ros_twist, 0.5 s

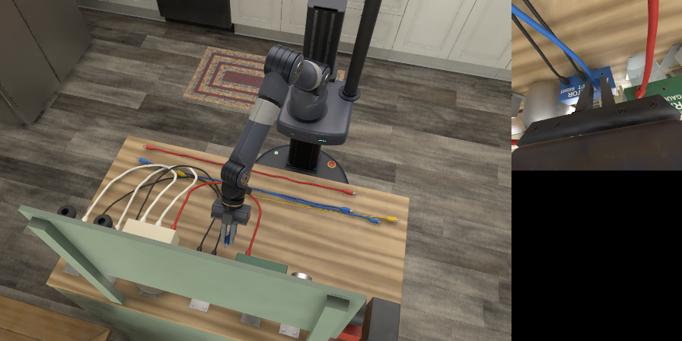R 708 -129 109, 54 0 -84, -1 100 0, 16. Base. Camera 1177 99 1288, -52 -15 -84, -26 97 -1

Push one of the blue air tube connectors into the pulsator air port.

twist: {linear: {x: 0.002, y: 0.000, z: 0.000}, angular: {x: 0.00, y: 0.01, z: 0.00}}
gripper: {position: 0.000}
cmd_vel: {linear: {x: 0.000, y: 0.000}, angular: {z: 0.000}}
